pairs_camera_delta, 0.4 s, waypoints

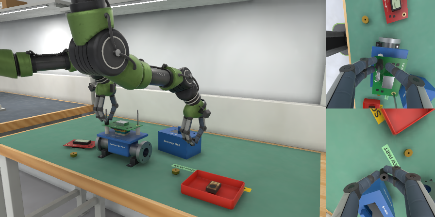R 115 115 917, 0 98 21, -86 11 -50, 7, tips 0 -9 146, 12 15 146, -12 16 147. L -223 34 982, -1 99 17, 53 -14 84, 19, tips 0 19 145, 12 -16 146, -12 -19 146. Base. Camera 404, 0 -98 -21

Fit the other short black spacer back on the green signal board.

R: position x=-49 y=-68 z=+1 rotation rx=-0.1 ry=-6.3 rz=-0.9 grip=-7 thumb thumb_x=+0 thumb_y=+8 thumb_z=-3 index index_x=+0 index_y=-7 index_z=-3 middle middle_x=+0 middle_y=-8 middle_z=-3 | L: position x=-12 y=-69 z=-4 rotation rx=+0.1 ry=-1.4 rz=-0.3 grip=+38 thumb thumb_x=+0 thumb_y=+19 thumb_z=+0 index index_x=+0 index_y=-21 index_z=+0 middle middle_x=+0 middle_y=-18 middle_z=+0 | base forward=+0 left=+0 turn_left=+0.0
